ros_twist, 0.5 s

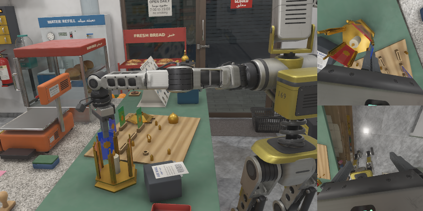R 388 -217 416, 0 0 -100, 0 -100 0, 110. L 39 739 166, 0 0 -100, 93 37 0, 2. Base. Camera -899 686 603, 93 -16 -34, -18 -98 -5

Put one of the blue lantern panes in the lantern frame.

right_twist: {linear: {x: 0.000, y: 0.000, z: 0.000}, angular: {x: 0.00, y: 0.00, z: 0.00}}
right_gripper: {position: 0.110}
left_twist: {linear: {x: 0.000, y: 0.000, z: -0.055}, angular: {x: 0.00, y: 0.00, z: 0.00}}
left_gripper: {position: 0.000}
cmd_vel: {linear: {x: 0.000, y: 0.000}, angular: {z: 0.000}}
